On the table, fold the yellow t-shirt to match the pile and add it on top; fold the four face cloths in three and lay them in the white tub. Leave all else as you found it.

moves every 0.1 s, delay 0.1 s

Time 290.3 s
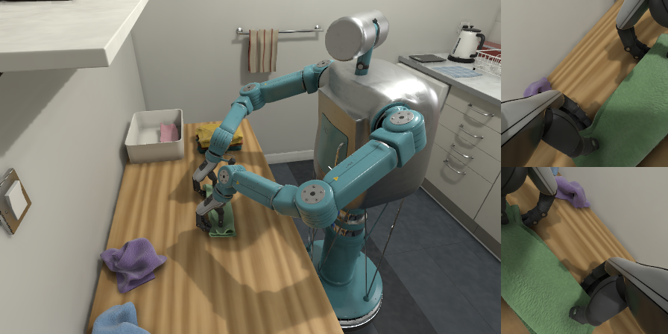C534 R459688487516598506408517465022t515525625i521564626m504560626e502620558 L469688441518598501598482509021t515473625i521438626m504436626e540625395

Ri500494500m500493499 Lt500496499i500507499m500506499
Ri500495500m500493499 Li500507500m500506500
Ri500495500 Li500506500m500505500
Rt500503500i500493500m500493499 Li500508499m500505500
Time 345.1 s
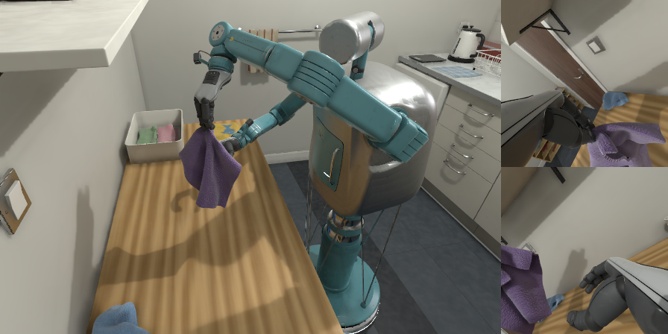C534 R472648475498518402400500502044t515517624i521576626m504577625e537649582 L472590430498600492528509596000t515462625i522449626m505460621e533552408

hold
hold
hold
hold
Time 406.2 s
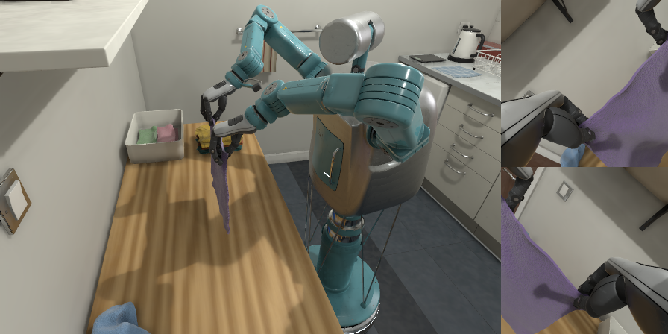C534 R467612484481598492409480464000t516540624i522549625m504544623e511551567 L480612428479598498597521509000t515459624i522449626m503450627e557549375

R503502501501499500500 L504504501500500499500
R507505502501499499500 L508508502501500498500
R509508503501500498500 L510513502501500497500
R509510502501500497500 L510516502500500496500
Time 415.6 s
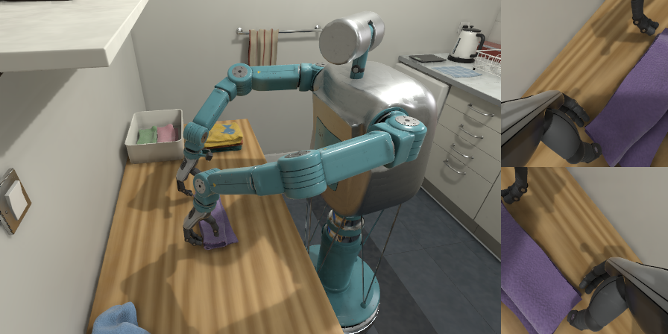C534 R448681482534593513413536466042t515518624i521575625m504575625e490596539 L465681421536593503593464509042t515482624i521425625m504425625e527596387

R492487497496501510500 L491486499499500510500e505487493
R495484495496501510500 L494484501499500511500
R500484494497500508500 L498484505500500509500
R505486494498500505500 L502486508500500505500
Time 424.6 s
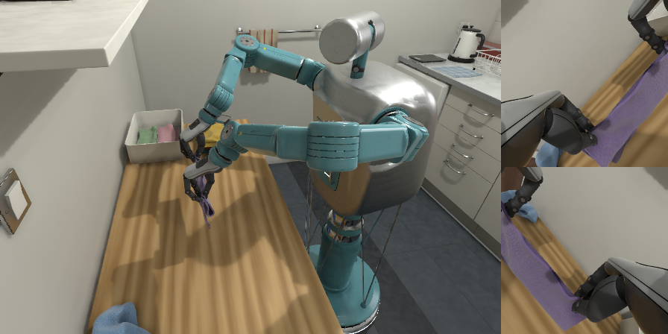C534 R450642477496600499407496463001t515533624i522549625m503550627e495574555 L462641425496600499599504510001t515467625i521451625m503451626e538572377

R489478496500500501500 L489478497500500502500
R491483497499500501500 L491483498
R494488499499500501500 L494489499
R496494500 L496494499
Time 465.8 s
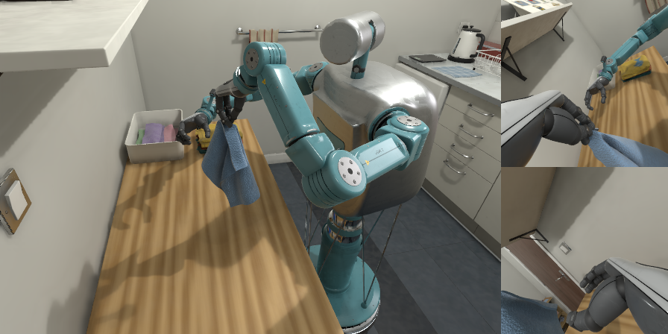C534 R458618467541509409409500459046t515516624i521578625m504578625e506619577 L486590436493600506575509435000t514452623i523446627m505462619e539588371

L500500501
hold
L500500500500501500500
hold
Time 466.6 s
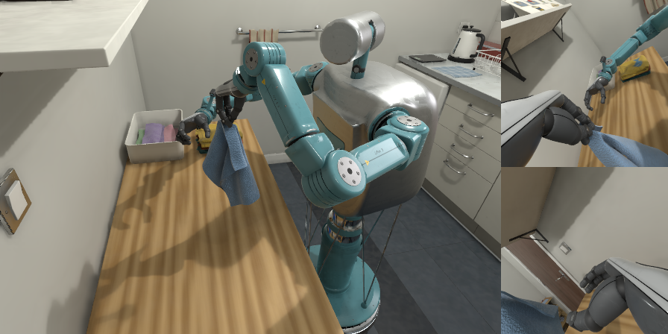C534 R458618467541509409409500459046t515516624i521578625m504578625e506619577 L486590436493600506575509434000t514452623i523446627m505462619e539588371

hold
hold
hold
hold
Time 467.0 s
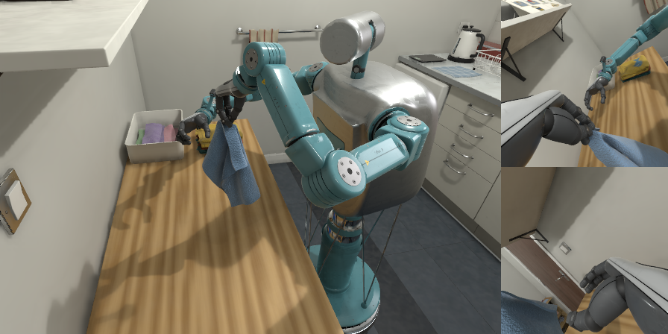C534 R458618467541509409409500459046t515516624i521578625m504578625e506619577 L486590436493600506575509434000t514452623i523446627m505462619e539588371

hold
hold
hold
hold
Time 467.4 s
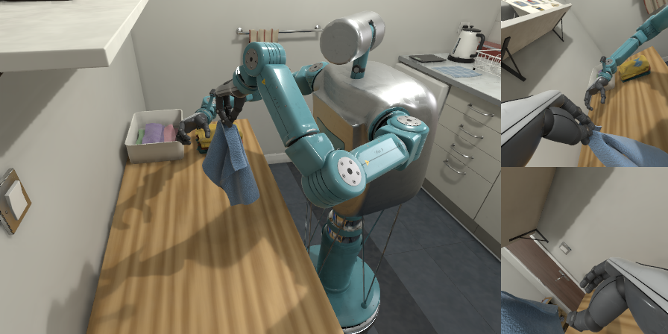C534 R458618467541509409409500459046t515516624i521578625m504578625e506619577 L486590436493600506575509434000t514452623i523446627m505462619e539588371

hold
hold
hold
hold
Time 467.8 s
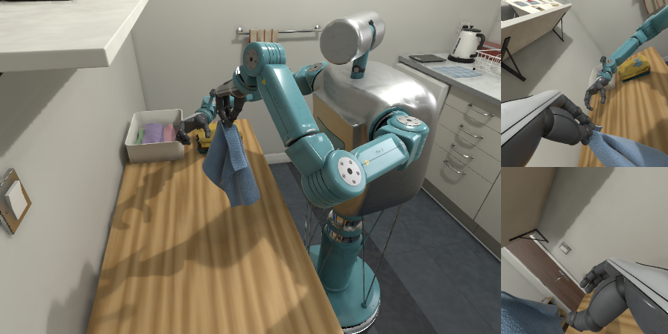C534 R458618467541509409409500459046t515516624i521578625m504578625e506619577 L486590436493600506575509434000t514452623i523446627m505462619e539588371

hold
hold
hold
hold
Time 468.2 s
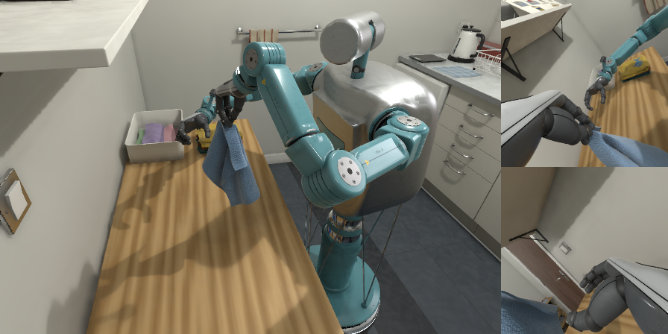C534 R458618467541509409409500459046t515516624i521578625m504578625e506619577 L486590436493600506575509434000t514452623i523446627m505462619e539588371

hold
R503500500499502502500
R507500500497505504500
R510500500496507505500
R512500499496508506500
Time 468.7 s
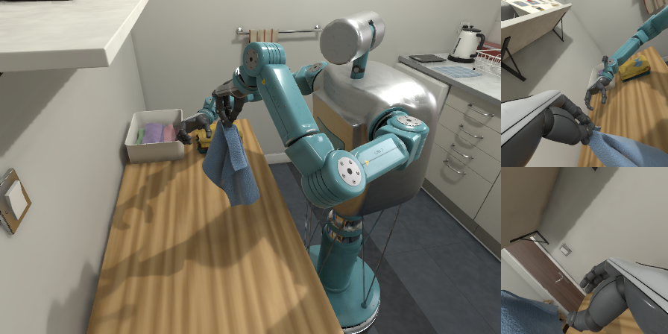C534 R459618467538508408408497462046t515516624i521578625m504578625e507620578 L486590436493600506575509434000t514452623i523446627m505462619e539588371

R513501497495509507500
R512501495495510508500
R511500494495509507500
R510500492495509507500
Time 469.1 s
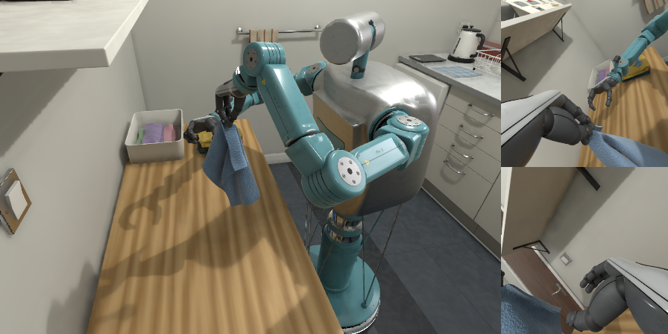C534 R464618466524505403404485475046t515516624i521578625m504578625e511624581 L486590436493600506575509434000t514452623i523446627m505462619e539588371

R509500491495509507500
R509501490495509507500
R508501489495509508500
R507500488495509508500e506525483
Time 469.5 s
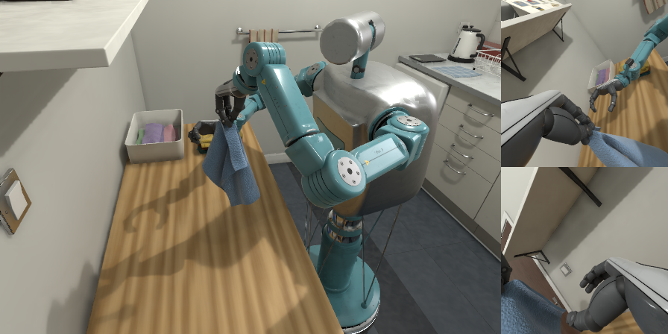C534 R467618462510500401404474490046t515516624i521578625m504578625e512630578 L486590436493600506575509434000t514452623i523446627m505462619e539588371

R507500487494509507500e507525481
R506501486495509506500e506522480
R505500484497506504500e501514481
R503499482
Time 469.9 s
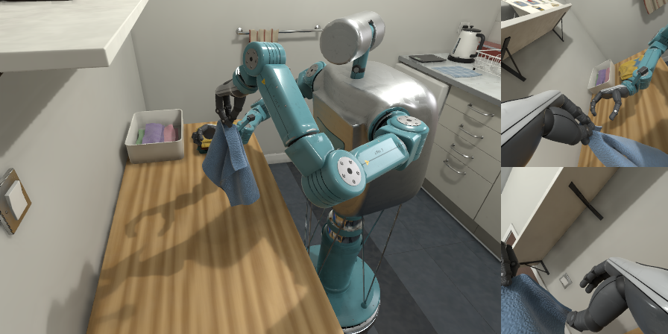C534 R469618457497493400407463505046t515516624i521578625m504578625e515640570 L486590436493600506575509434000t514452623i523446627m505462619e539588371

R502498481
R501498480
R500498479
R500499480
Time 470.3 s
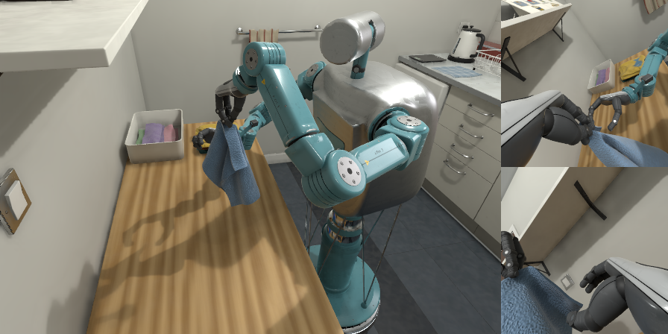C534 R470617449495492400408462508046t515516624i521578625m504578625e512642562 L486590436493600506575509434000t514452623i523446627m505462619e539588371

R499499485
R499499490
R500499495
hold
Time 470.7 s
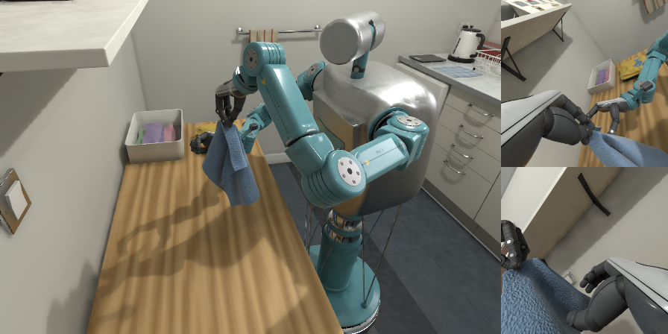C534 R470616442495492400408462507046t515516624i521578625m504578625e510642556 L486590436493600506575509434000t514452623i523446627m505462619e539588371

hold
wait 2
Rt500505500i500495500m500495500
hold
Rt500505500i500495500m500495500
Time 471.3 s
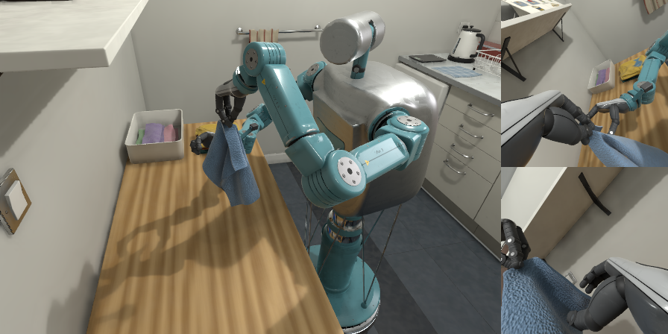C534 R470616442495492400408462507042t515518624i521575625m504575625e510642556 L486590436493600506575509434000t514452623i523446627m505462619e539588371

Rt500504500i500496500m500495500
Rt500504500i500496500m500495500
Rt500504500i500496500m500495500
Rt500504500i500496500m500495500
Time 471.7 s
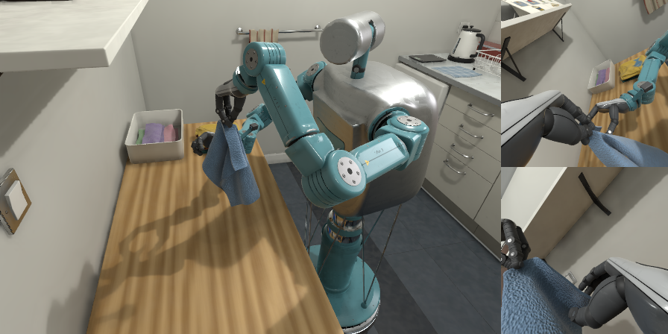C534 R470616442495492400408462507031t515523624i521570625m504569625e510642556 L486590436493600506575509434000t514452623i523446627m505462619e539588371

Rt500504500i500496500m500495500
Rt500504500i500496500m500495500
Rt500504500i500496500m500495500
Rt500504500i500496500m500495500
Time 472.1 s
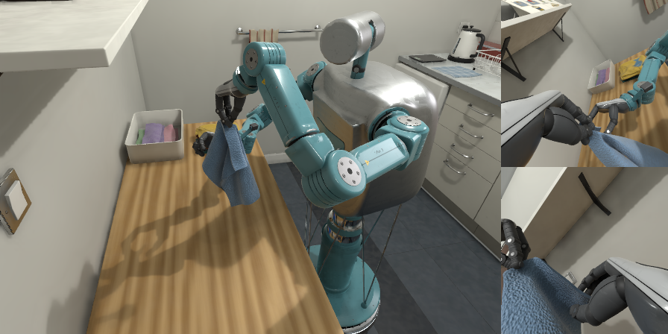C534 R470616442495492400408462507021t516528624i521565625m504563625e510642556 L486590436493600506575509434000t514452623i523446627m505462619e539588371

Rt500504500i500495500m500495500
Rt499504500i500495500m500495500
Rt499504500i500495500m500495500
Rt500505500i500495500m500495500
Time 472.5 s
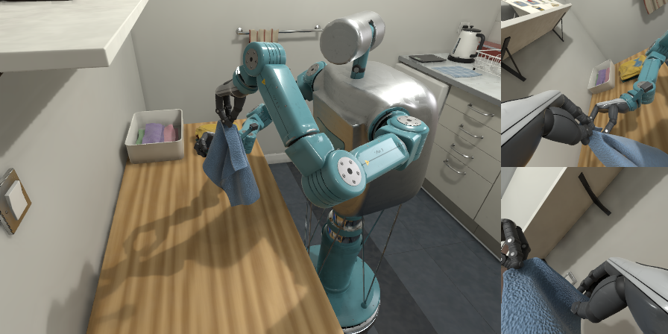C534 R470616442495492400408462507010t515533624i521559625m504556625e510642556 L486590436493600506575509434000t514452623i523446627m505462619e539588371

Rt500505500i500495500m500495500
Rt500505500i500495500m500495500
Rt500505500i500495500m500495500
Rt500506500i500494500m500495500
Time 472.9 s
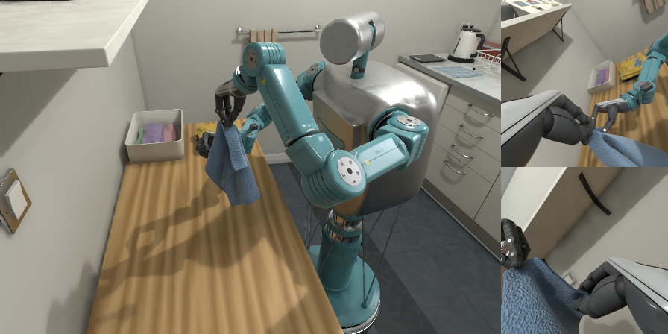C534 R470616442495492400408462507001t515537625i521554626m504551626e510642556 L486590436493600506575509434000t514452623i523446627m505462619e539588371

Rt500508499i500493498
Rt501512496i499492497m500495497
Rt503528489i498483493m501489494
Rt505542478i496475487m502485491
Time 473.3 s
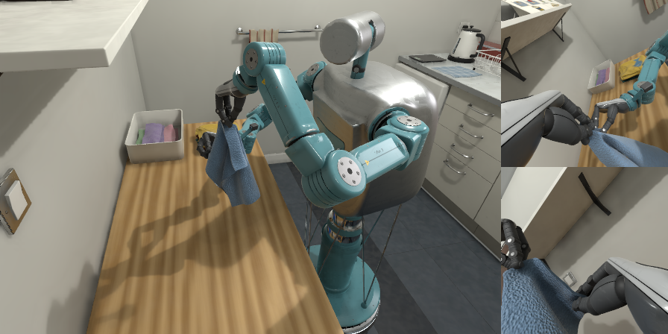C534 R470616442495492400408462507000t515536626i521550625m504548626e510642556 L486590436493600506575509434000t514452623i523446627m505462619e539588371

Rt506546474i498472484m502485490
Rt507545475
Rm502486491
hold
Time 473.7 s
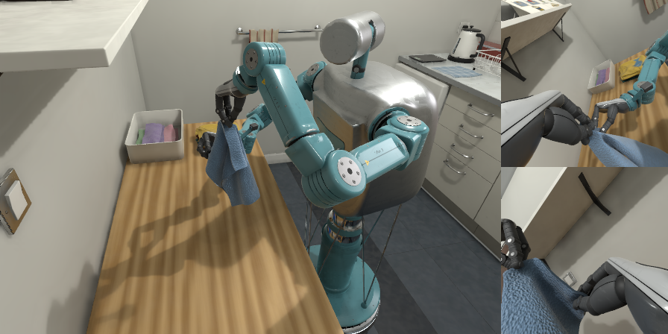C534 R470616442495492400408462507000t515538625i521550626m504547625e510642556 L486590436493600506575509434000t514452623i523446627m505462619e539588371

hold
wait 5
R499499502501497501500
R498497504503493502500
R497495507504490503500
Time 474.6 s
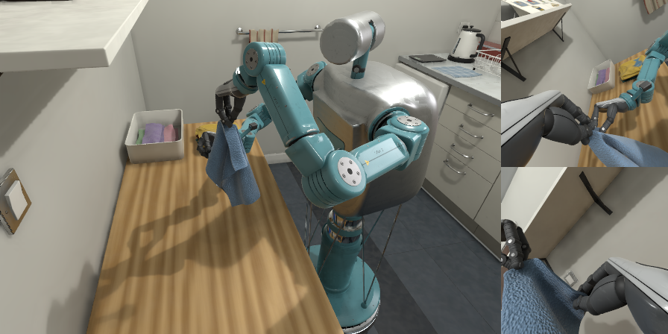C534 R470616442499493400408461504000t515538625i521550626m504547625e510642556 L486590436493600506575509434000t514452623i523446627m505462619e539588371

R496494509505488503500
R496493509507487502500
R497492508509487501500
R497492508510488501500
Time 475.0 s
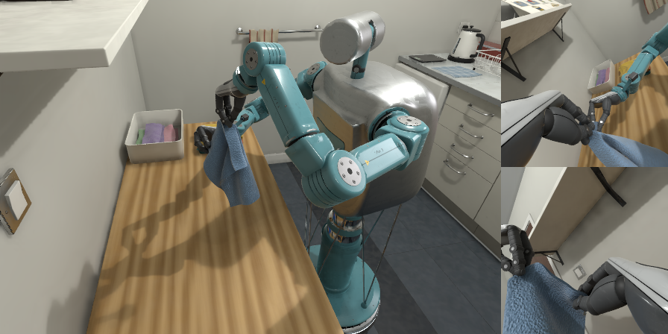C534 R469614445516502401410458484000t515539625i521550626m504547625e507636562 L486590436493600506575509434000t514452623i523446627m505462619e539588371

R498492508510489500500
R499492507511490499500
R498491507512491499500
R498491507513492498500
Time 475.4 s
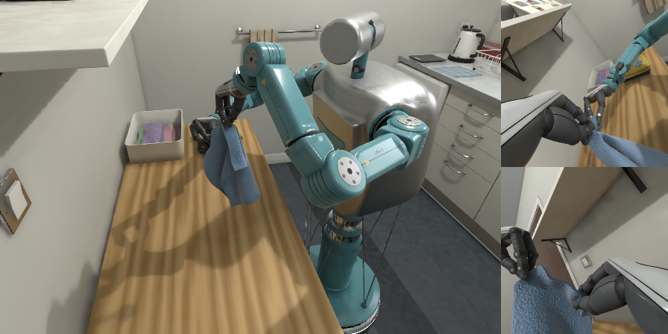C534 R469611449532517407414463464000t515539625i521550626m504547625e502623568 L486590436493600506575509434000t514452623i523446627m505462619e539588371

R499491506513493498500
R499491505514495498500
R499492505515496497500
R499491506515497497500
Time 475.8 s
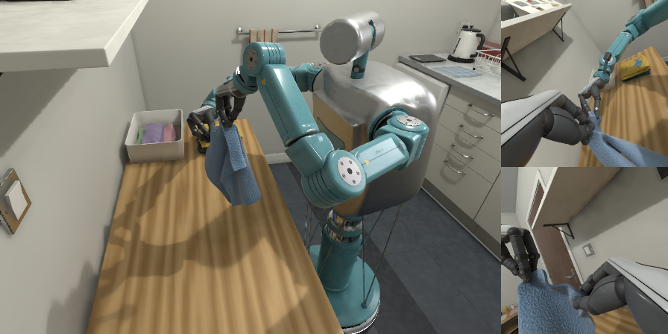C534 R469608452541533415417474450000t515539625i521550626m504547625e498604570 L486590436493600506575509434000t514452623i523446627m505462619e539588371

R500491506515498497500
R501491505515499497500
R501492504515501497500
R501492504515502497500e505456493 Le500500500
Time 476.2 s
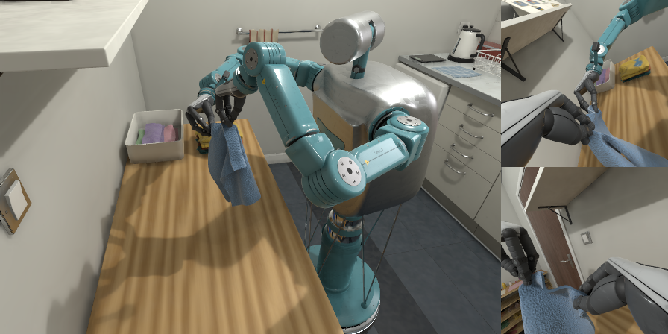C534 R469605454545548425418490444000t515539625i521550626m504547625e497586570 L486590436493600506575509434000t514452623i523446627m505462619e539588371

R501492504515503498500
R501492503515504498500
R501492503515505498500
R502492504514506499500
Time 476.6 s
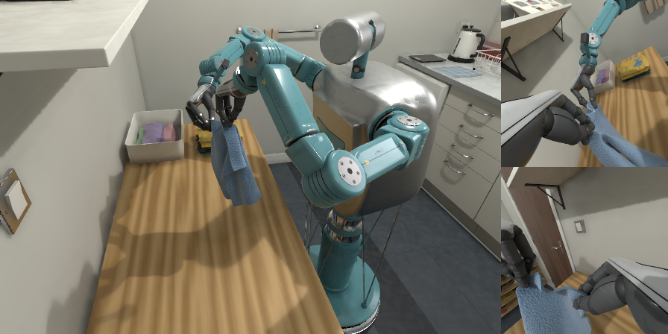C534 R470602456544562435415505448000t515539625i521550626m504547625e500569567 L486590436493600506575509434000t514452623i523446627m505462619e539588371

R502492504514507499500
R502492503514507499500
R502492502513508500500
R502493502512509501500 L500500500
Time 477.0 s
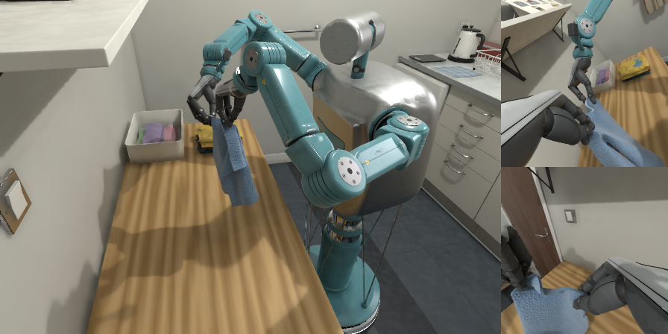C534 R470599458539573444410516460000t515539625i521550626m504546625e505555562 L486590436493600506575509434000t514452623i523446627m505462619e539588371

R503493503512510501500
R503493503512510501500e512480486
R503492502511510501500e509486487
R503493502510511502500e508488487
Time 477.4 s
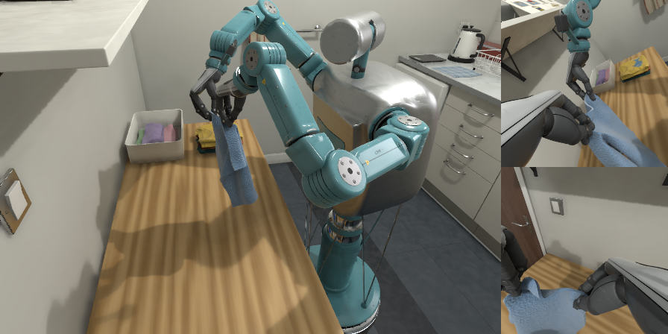C534 R471596460530583453405521476000t515539625i521550626m504546625e511544555 L486590436493600506575509434000t514452623i523446627m505462619e539588371

R503494502510511503500e508488487
R503493502509511504500e508489487
R503493501509511503500e507491486
R503495501507509502500e504495488
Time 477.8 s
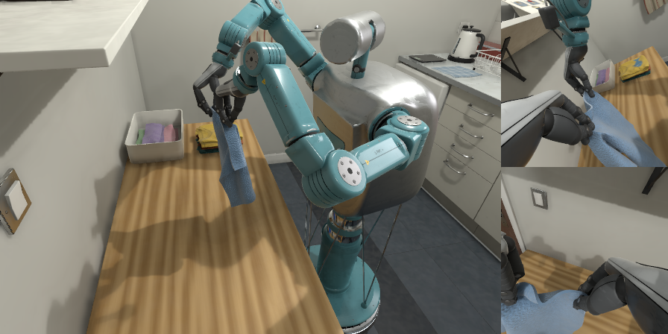C534 R472593461519590460402518495000t515539625i521550626m504546625e514539550 L486590436493600506575509434000t514452623i523446627m505462619e539588371

R502496501505507502500i496472484e502497492
hold
R500499500501501500500
hold
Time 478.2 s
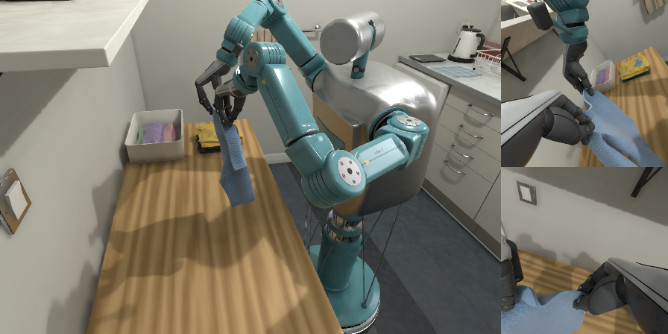C534 R472592462514593465401516505000t515539625i522550626m504546625e516538547 L486590436493600506575509434000t514452623i523446627m505462619e539588371

hold
hold
Lt505472483i496527486m499500500
Lt503494495i498506496m499486504
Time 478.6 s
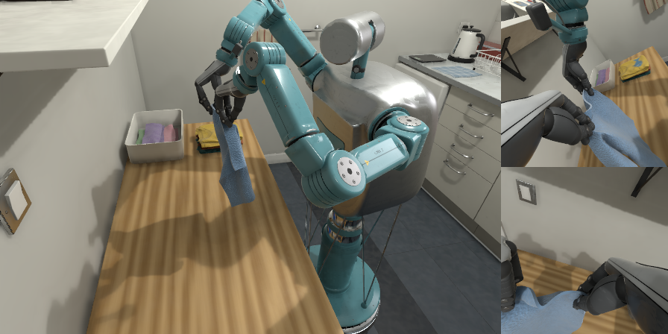C534 R472592462514593465402517505000t515539625i522550626m504546625e515538546 L486590436493600506575509434000t515452623i523446627m505462619e539588371

Lt501522502i499485499m499467507
Lt501531502i499480500m501461508
Lt501537503i497479498m499464508
Lt499525500i497485497m499478501
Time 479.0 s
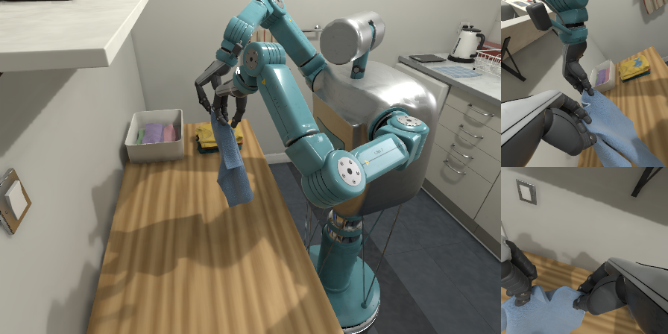C534 R472592462514593465402517505000t515539625i522550626m504546625e515538546 L486590436493600506575509434027t516472624i522427627m505433625e539588371

Lt499508500m499487499
Lt500500501m500491500
Lm500495500
Lt500498500i499503500
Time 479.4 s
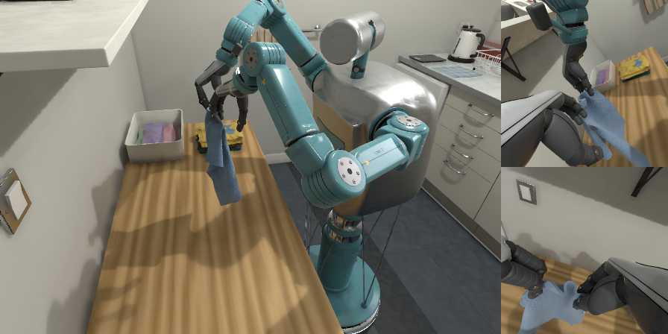C534 R472592462514593465402517505000t515539625i522550626m504546625e515538546 L486590436493600506575509434054t515486624i521414624m503418625e539588371

Li499505501m501499501
Li499507501m501500501
Li500507501m501501501
Li500507500m501501500
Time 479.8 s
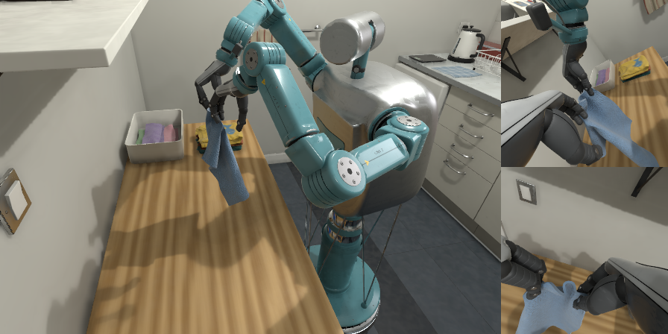C534 R472592462514593465402517505000t515539625i522550626m504546625e515538546 L486590436493600506575509434051t515484624i520418625m503419625e539588371

Li500506500
Li500505500m501501500
hold
hold
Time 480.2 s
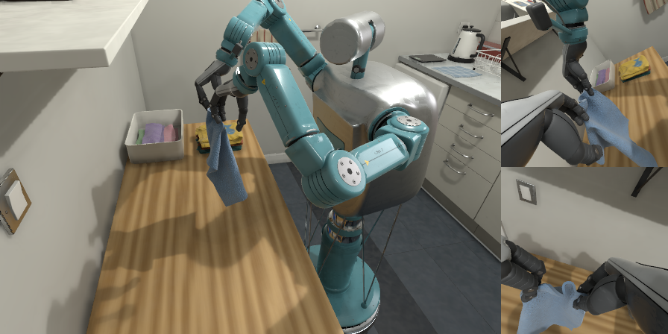C534 R472592462514593465402517505000t515539625i522550626m504546625e515538546 L486590436493600506575509434047t515484624i521424625m504421625e539588371

hold
hold
Li499500500m501500500
Lm500500499
